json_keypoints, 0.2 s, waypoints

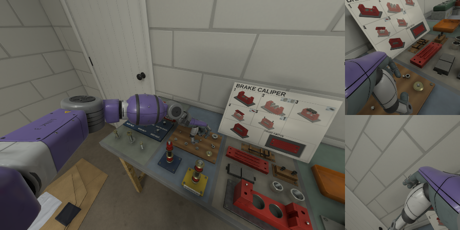R 459 -226 469, 37 92 -9, 91 -35 21, 96, tips 15 -12 123, 21 106 124, 4 106 125, -13 107 122. L 522 12 76, -25 -32 -92, -75 66 -2, 23, tips 17 -21 106, 17 -73 108, 6 -44 74, -10 -40 66. Base. Camera 141 28 524, 74 26 -63, 33 -94 0
{"right": {"points": [414.0, -336.5, 479.8, 405.7, -205.6, 456.3, 511.6, -245.8, 481.2], "thumb": [15.0, -12.0, 123.1], "index": [21.1, 105.6, 124.2], "middle": [4.0, 106.3, 125.3], "ring": [-12.5, 106.7, 121.6]}, "left": {"points": [551.9, 49.4, 185.5, 506.2, 25.7, 75.0, 538.7, -2.6, 76.1], "thumb": [16.7, -20.5, 106.2], "index": [16.9, -73.4, 107.8], "middle": [6.4, -43.9, 74.2], "ring": [-10.0, -40.3, 66.1]}, "base": [0.0, 0.0, 0.000]}

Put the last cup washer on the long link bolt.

{"right": {"points": [414.2, -336.7, 479.1, 405.8, -205.7, 455.7, 511.8, -245.9, 480.5]}, "left": {"points": [559.0, 21.5, 171.3, 513.6, 1.7, 59.9, 544.6, -28.2, 60.9], "thumb": [16.7, -20.0, 106.9], "index": [16.9, -73.5, 107.7], "middle": [6.4, -43.9, 74.3], "ring": [-9.9, -40.3, 66.2]}, "base": [0.0, 0.1, 0.000]}
